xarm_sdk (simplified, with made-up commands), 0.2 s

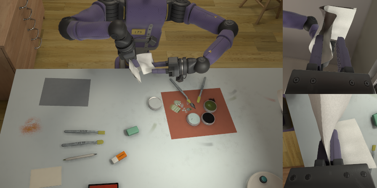R 360 -56 222, 5 42 -91, 100 0 6, 2. L 377 16 214, -12 -97 -23, 99 -12 0, 22. Camera 983 -156 958, -54 12 -83, 8 99 9
right.set_servo_cartesian([359.9, -56.2, 222.0, 176.4, -24.9, 91.7])
right.set_gripper_position(22)
left.set_servo_cartesian([377.5, 15.9, 213.9, -179.9, 76.6, 83.2])
left.set_gripper_position(270)

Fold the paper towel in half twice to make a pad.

right.set_servo_cartesian([360.0, -56.3, 221.9, 176.4, -24.9, 91.7])
right.set_gripper_position(0)
left.set_servo_cartesian([378.0, 19.1, 214.0, -179.7, 76.4, 83.3])
